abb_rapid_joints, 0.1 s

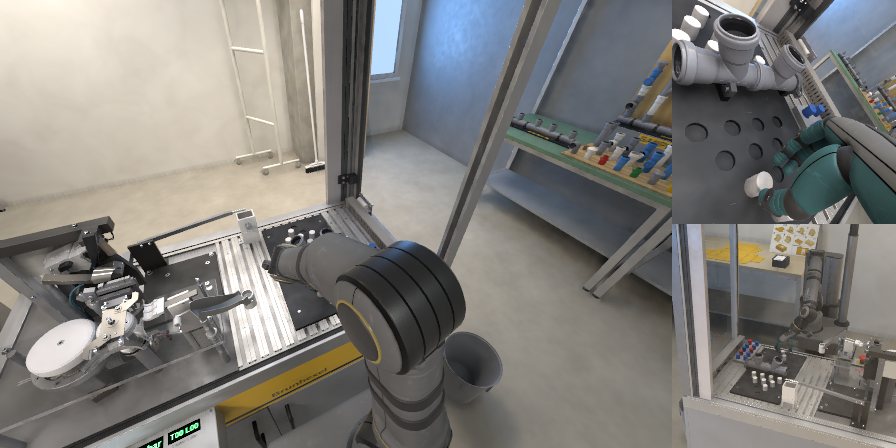R joints -27 5 -17 127 -50 46 106, 427 -27 42, 0 0 -100, 50 -87 0, 25, tips 12 20 104, 18 58 105, 3 59 105. Torso joints 496. Base. Camera 16 123 619, 69 -33 -65, -43 -90 0
MoveAbsJ [-27.2,5.5,-16.9,127.4,-49.7,45.7,106.0], vmax, fine, tool0;
g_MoveTo 25.5;
Set_thumb [12.3,20.3,104.1];
Set_index [17.7,58.1,105.1];
Set_middle [2.9,58.6,104.9];
Set_torso [496.5];
Set_base [0.0,0.0,0.0];

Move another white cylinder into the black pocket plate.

MoveAbsJ [-27.2,7.9,-17.0,128.0,-51.1,43.5,108.7], vmax, fine, tool0;
g_MoveTo 25.8;
Set_thumb [12.4,20.0,104.2];
Set_index [17.7,58.0,105.1];
Set_middle [2.9,57.9,104.9];
